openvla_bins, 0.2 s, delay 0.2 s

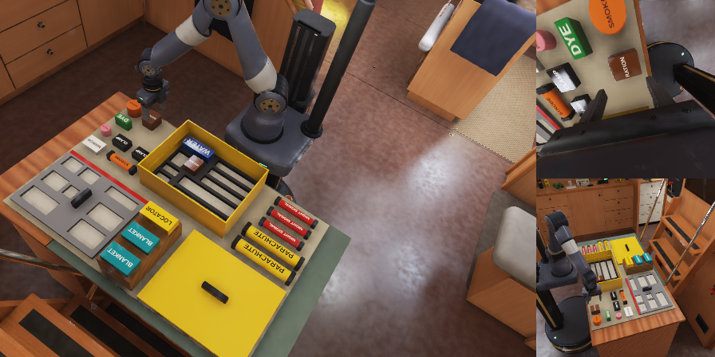R -411 -243 1406, -18 56 81, 52 -65 56, 71. Base. Camera 1191, 19 -55 -81

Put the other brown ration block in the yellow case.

126 128 131 128 128 128 164 128 128 128
